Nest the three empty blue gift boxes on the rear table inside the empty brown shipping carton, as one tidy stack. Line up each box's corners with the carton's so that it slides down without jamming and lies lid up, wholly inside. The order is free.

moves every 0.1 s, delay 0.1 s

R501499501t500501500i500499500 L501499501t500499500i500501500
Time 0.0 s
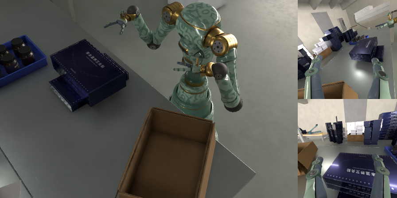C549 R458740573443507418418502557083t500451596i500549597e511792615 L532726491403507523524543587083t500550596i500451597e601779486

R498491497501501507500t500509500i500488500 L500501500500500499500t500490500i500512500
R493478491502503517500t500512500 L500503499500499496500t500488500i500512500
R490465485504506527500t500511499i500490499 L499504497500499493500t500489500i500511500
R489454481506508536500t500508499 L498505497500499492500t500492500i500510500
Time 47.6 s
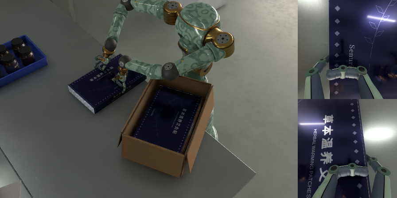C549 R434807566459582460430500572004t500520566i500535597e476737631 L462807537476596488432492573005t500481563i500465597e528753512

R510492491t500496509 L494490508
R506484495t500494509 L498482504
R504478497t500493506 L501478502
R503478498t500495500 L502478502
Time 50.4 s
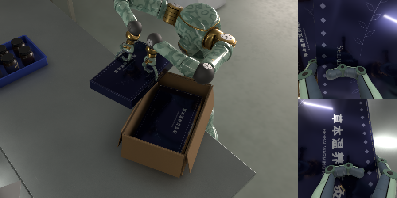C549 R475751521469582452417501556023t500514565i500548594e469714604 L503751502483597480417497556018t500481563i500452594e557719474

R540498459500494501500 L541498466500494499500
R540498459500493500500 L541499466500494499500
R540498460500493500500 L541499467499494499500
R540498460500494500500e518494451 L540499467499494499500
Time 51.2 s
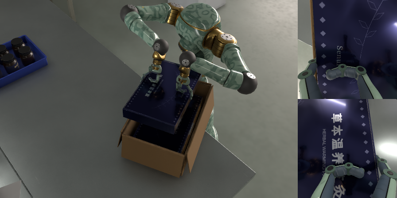C549 R507751486477582448409500541023t500514565i500548594e480709563 L537751472489597477408500540018t500481563i500452594e599724466

R515498487499498500500 L513499491500498500500
L504499499500499500500
R503498501500499500500 L500498502
hold
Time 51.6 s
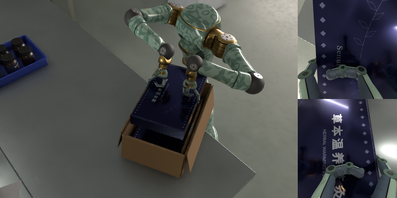C549 R511751480478582447408501539023t500514565i500548594e485710555 L542751468490597477407500538018t500481564i500452594e606726468

hold
hold
hold
R501513502 L498513503
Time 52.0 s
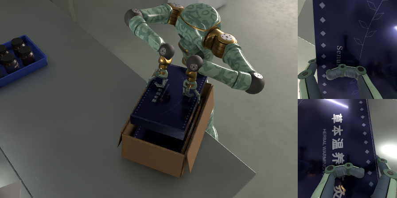C549 R511751480478582447408501539023t500514565i500548594e485710555 L542751467490597477407500537018t500481563i500452594e607726468

R500528502 L497529503
R501537501 L498538502
R502541501 L499542502
R502542502 L500542503
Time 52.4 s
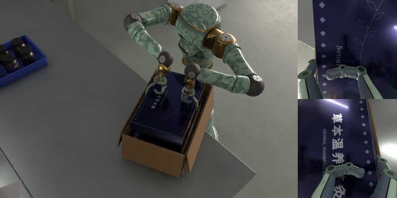C549 R511767480478582447408501539023t500514565i500548594e484718553 L542767467490597477407500538018t500481563i500452594e608731468

R502539502 L500539503
R502530502 L499530503e498505499
R502521501e503510495 L499520503e497503499
R502510502 L499510502
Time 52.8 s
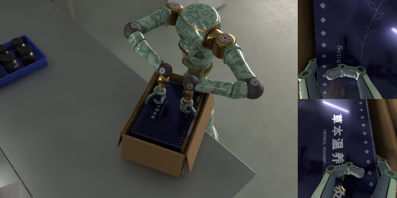C549 R511780480478582447408501539023t500514565i500548594e484725552 L542780467491597477407500537018t500481564i500453594e608734468

hold
R502500501
R502500501
R501500502
R497500504 L504498501
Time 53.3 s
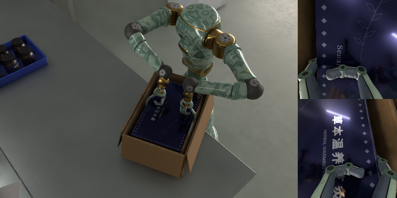C549 R511781480478582447408500538023t500514565i500548593e484726551 L542782467490597476407500537018t500481563i500453594e608735468

R493500506 L509498499
R490500506t500500501i500487502 L511498498
R489496506i500493501 L511495497
R492480505i501502500 L507480498
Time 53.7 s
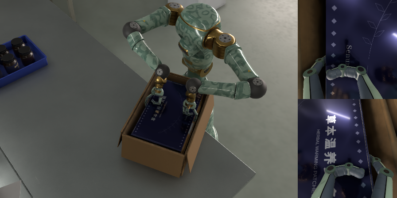C549 R508781482478582447408500538011t500514565i500536596e483726553 L546781466490597476407500538005t500481564i500465597e612734469

R497463503i500496501 L502463500
R500456502t500500499 L501456502
R500458502 L501458502
R500473501 L500473501
